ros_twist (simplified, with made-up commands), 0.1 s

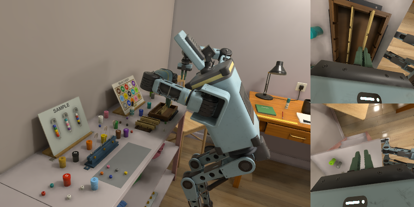R 380 -424 182, 0 -1 -100, -100 2 0, 13. L 382 -80 60, 0 0 -100, -100 1 0, 3. Base. Camera -43 1348 677, 32 -87 -38, -92 -37 8

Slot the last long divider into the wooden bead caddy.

right_twist: {linear: {x: 0.000, y: 0.000, z: 0.000}, angular: {x: 0.00, y: 0.00, z: 0.00}}
right_gripper: {position: 0.013}
left_twist: {linear: {x: 0.003, y: -0.007, z: -0.007}, angular: {x: 0.00, y: 0.00, z: 0.04}}
left_gripper: {position: 0.000}
cmd_vel: {linear: {x: 0.000, y: 0.000}, angular: {z: 0.00}}
